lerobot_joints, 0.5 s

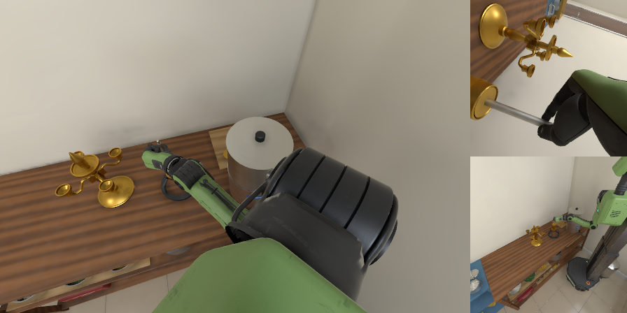R joints -4 1 114 -35 -78, 559 -205 296, 74 -59 -31, 62 78 0, 1, tips 16 33 124, 17 54 126, 6 45 63, -10 43 55. Torso joints 858. Base. Camera 95 -56 841, 35 -44 -83, -78 -63 0
{"j1.pos": -3.9, "j2.pos": 1.0, "j3.pos": 114.4, "j4.pos": -34.9, "j5.pos": -77.7, "grip.pos": 1, "thumb_x.pos": 15.8, "thumb_y.pos": 33.2, "thumb_z.pos": 124.1, "index_x.pos": 17.2, "index_y.pos": 54.3, "index_z.pos": 126.2, "middle_x.pos": 6.3, "middle_y.pos": 44.8, "middle_z.pos": 62.7, "ring_x.pos": -10.2, "ring_y.pos": 43.1, "ring_z.pos": 55.4, "t1.pos": 857.7, "forward.pos": 0.0, "left.pos": 0.0, "turn_left.pos": 0.0}

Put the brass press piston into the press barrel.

{"j1.pos": -6.0, "j2.pos": 1.1, "j3.pos": 103.9, "j4.pos": -22.3, "j5.pos": -77.8, "grip.pos": 0, "thumb_x.pos": 16.2, "thumb_y.pos": 46.9, "thumb_z.pos": 119.5, "index_x.pos": 19.1, "index_y.pos": 41.0, "index_z.pos": 120.8, "middle_x.pos": 6.3, "middle_y.pos": 44.8, "middle_z.pos": 62.7, "ring_x.pos": -10.2, "ring_y.pos": 43.2, "ring_z.pos": 55.4, "t1.pos": 857.8, "forward.pos": 0.0, "left.pos": 0.0, "turn_left.pos": 0.0}
